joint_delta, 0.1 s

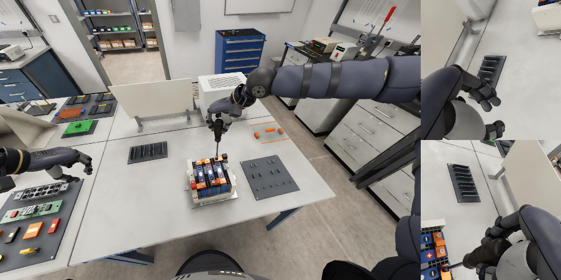R joints 112 38 -113 107 96 -41 13, 521 -54 303, 1 0 -100, 56 83 0, 23, tips 15 27 124, 24 63 125, 7 66 125, -10 42 57, -22 42 51. L joints 110 104 -112 121 97 -56 -21, 392 400 243, -1 0 -100, -82 57 0, 19, tips 15 -30 124, 24 -64 125, 7 -64 125, -10 -40 66, -22 -39 60. Torso joints 865. Base. Camera 129 -4 675, 67 -4 -74, -5 -100 0

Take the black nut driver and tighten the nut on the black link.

R537475468545341467817486t502517496i499493498m499492497r499500500l500500500 L500499500499501500499501t500500500i500500499m500501500r500500500l500500500 B500500500
